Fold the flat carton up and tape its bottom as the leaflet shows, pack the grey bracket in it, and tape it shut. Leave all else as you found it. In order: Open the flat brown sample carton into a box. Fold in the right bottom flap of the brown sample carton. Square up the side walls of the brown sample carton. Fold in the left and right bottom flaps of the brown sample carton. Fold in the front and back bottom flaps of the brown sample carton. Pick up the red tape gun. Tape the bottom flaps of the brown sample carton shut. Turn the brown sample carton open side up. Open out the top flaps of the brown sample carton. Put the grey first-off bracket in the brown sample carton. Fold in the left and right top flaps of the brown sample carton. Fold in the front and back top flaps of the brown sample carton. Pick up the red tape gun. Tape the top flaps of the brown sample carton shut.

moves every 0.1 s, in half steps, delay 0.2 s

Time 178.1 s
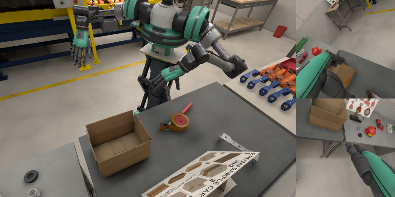C545 R424619450501598521492521402029t555604574i527643597m504653602r482647595l461622586e412592543 L531621392500600500600500500096t515512623i521394624m504393625r488393621l472395602e622608424

hold
hold
L542504484500488500500t500493501i500502500m500502500r500503500l500501501
L583510467500476500500t500488501i500507501m500508500r500508500l500505503
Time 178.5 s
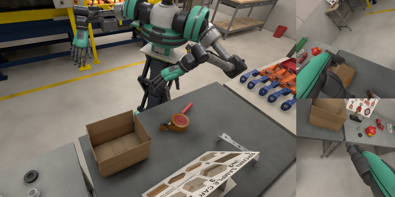C545 R424619450502598520492521402029t555604574i527643597m504653602r482647595l461622586e412592543 L531621392500600500600500500096t515512623i521394624m504393625r488393621l472395602e622608424

L607512460500470500500t500484501i500512501m500513500r500513500l500508504e574464563
L605512461500470500500t500486500i500514500m500513500r500513500l500508504e552498564
L602512460500470500500t500493500i500513500m500513500r500513500l501508504e526532559
L604512459501470497500t500494500i500505500m500511500r500506500l501507503
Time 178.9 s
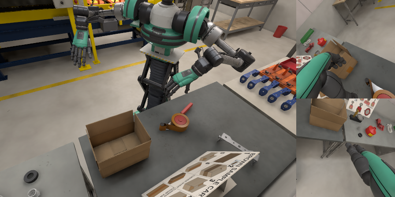C545 R424619450502598520492521402029t555604574i527643597m504653602r482647595l461622586e412592543 L547623385499600500599501516079t515498624i521405625m504404625r488404621l472402606e633602432

L604512457501470497500t500496500i500506500m500505500r500506500l500509502
L606514458501470497500i500502500m500499500r500504500l500506501
L606514458501470497500t500492500i500505500m499500500
L605512461499470498500t500499500i500501500m500502500
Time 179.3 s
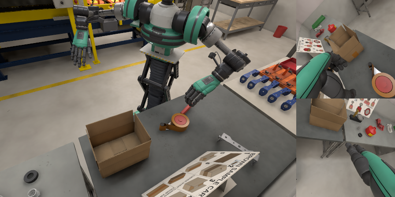C545 R424619450502598520492521402029t555604574i527643597m504653602r482647595l461622586e412592543 L567625377499600500593501536060t515490624i521415625m504415625r488414621l473413609e637610443

L604512459499470498500t500496500i500503500
L604514459501470497500t500503500i501500500m500502500
L604516459501470497500
L602522460499470498500i500499500
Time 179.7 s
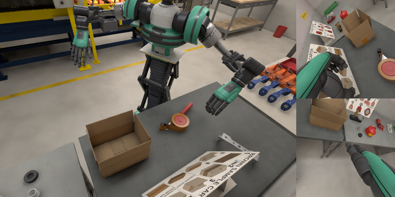C545 R424619450502598520492521402029t555604574i527643597m504653602r482647595l461622586e412592543 L591628367499600500582500557054t515486624i521418625m504416625r488416621l473415609e637615450

L598530461500470500500e503500510
L592538464502474499500
L585548466501484497500
L577560468499494498500
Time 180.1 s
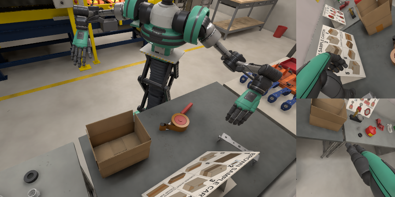C545 R424619450502598520492521402029t555604574i527643597m504653602r482647595l461622586e412592543 L609633360499600500570500571057t515489624i521417625m504417625r488416621l473415609e637616452

L570570473
L566576475
L564580474
L558574477
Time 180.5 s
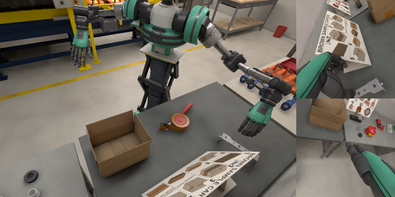C545 R424619450502598520492521402029t555604574i527643597m504653602r482647595l461622586e412591543 L625645354500600500567500574057t515489624i521417625m504417625r488416621l473415609e637616451

L537548485
L515520494
hold
hold
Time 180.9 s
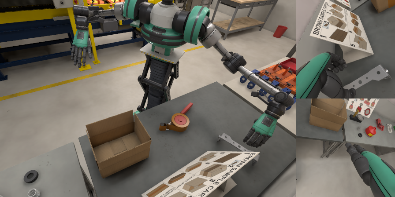C545 R424619450501598521492521402029t555604574i527643597m504653602r482647595l461622586e412591543 L635657350500600500567500574057t515489624i521417625m504417625r488416621l473415609e635615447

hold
hold
hold
hold
hold
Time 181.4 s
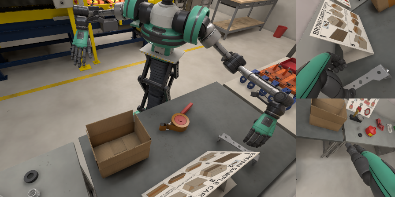C545 R424619450502598520492521402029t555604574i527643597m504653602r482647595l461622586e412591543 L635657350500600500567500574057t515489624i521417625m504417625r488416621l473415609e635615447

L496544500t500498500i500502500m500503500r500503500l500502500
L493586500t500496500m500501500
L493606500t500490500i500505500m500502500l500502500
L496592498t500498500i500501500
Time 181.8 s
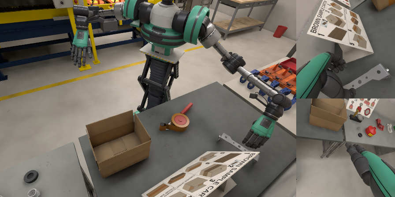C545 R424619450502598520492521402029t555604574i527643597m504653602r482647595l461622586e412591543 L634663350500600500567500574055t515488624i521418625m504418625r488418621l473416609e635616447

L497582499t500502500
L498568501
L498540501
L500514500
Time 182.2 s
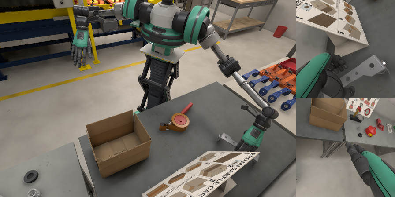C545 R424619450501598521492521402029t555604574i527643597m504653602r482647595l461622586e412591543 L633682350500600500567500574050t515485624i521420625m504419625r488419621l473417609e630621445

hold
hold
Lt500497500i500503500m500503500r500503500l500501500
Lt500495500i500505500m500505500r500505500l500504500
Lm500505500
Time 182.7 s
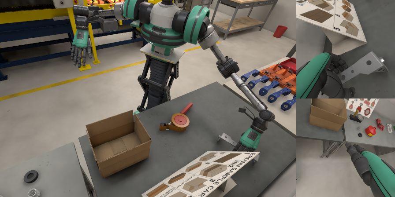C545 R424619450502598521492521402029t555604574i527643597m504653602r482647595l461622586e412591543 L633685350500600500567500574051t515486624i521420625m504419625r488419621l473417609e628623444

Lt500496500i500505500m500505500r500505500l500504500
Lt500496500i500505500m500505500r500505500l500503500
Lm500505500r500505500l500504500
Lt500496500i500504500m500505500r500504500l500504500
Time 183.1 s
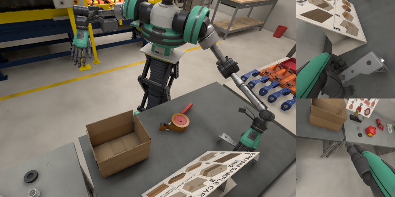C545 R424619450502598521492521402029t555604574i527643597m504653602r482647595l461622586e412591543 L633685350500600500567500574040t515481624i521426625m504426625r488425621l473422609e628623444

Lt500496500i500504500m500505500r500504500l500504500
Lt500496500i500504500m500505500r500504500l500504500
Lt500496500i500504500m500505500r500504500l500504500
Lt500496500i500504500m500505500r500504500l500505500
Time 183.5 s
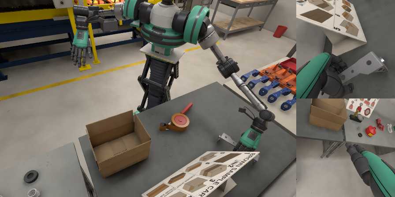C545 R424619450502598521492521402029t555604574i527643597m504653602r482647595l461622586e412591543 L633685350500600500567500574028t515476624i521432625m504433625r488432621l472428609e628623444

Lt500496500i500504500m500505500r500504500l500505500
Lt500496500i500504500m500505500r500504500l500505500
Lt500496500i500504500m500505500r500504500l500506500
Lt500496500i500505500m500505500r500504500l500506500
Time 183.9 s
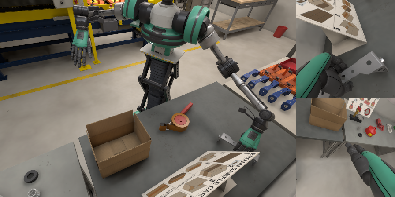C545 R424619450502598521492521402029t555604574i527643597m504653602r482647595l461622586e412591543 L633685350500600500567500574019t515472624i521436625m504438625r488436621l472433610e628623444

Lt500496500i500505500m500505500r500504500l500501500
Lt499500500i500505500m500505500r500504500
Li500505500m500505500r500504500
Lt500496499i500501500m500500499r500507500l500502499
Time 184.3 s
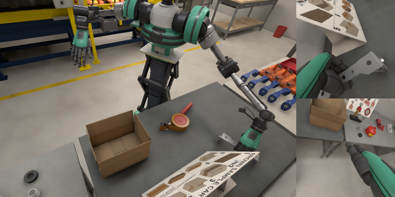C545 R424619450502598521492521402029t555604574i527643597m504653602r482647595l461622586e412591543 L633685350500600500567500574010t515469625i521442625m504445625r488441621l472436610e628623444

Lt501491498i500502499m500499499
hold
Li500503499m500501500r500501499l501500500
Lm500501500r500502499
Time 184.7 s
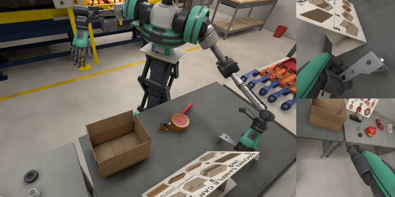C545 R424619450502598521492521402029t555604574i527643597m504653602r482647595l461622586e412591543 L633685350500600500567500574008t516468624i521443626m504446624r488446622l472437609e628623444

hold
Li500504498r500501499
hold
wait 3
L500496500
